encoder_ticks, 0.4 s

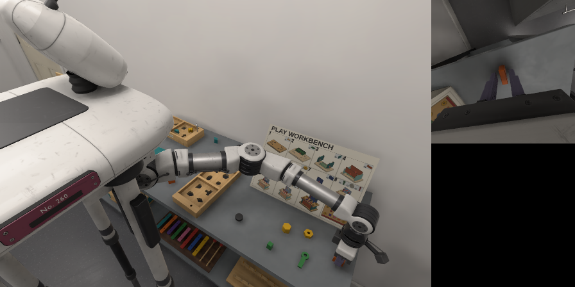R joints 39 88 98 56 87 82 -1, 503 -612 848, 0 0 -100, -100 6 0, 26. Torso joints 655. Base. Camera -55 -526 1651, 63 48 -61, 59 -81 -3
2493,3052,3167,2683,3035,2982,2033,26,655,0,0,2048

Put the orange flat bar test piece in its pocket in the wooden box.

2493,3052,3167,2683,3035,2982,2033,7,655,0,0,2048
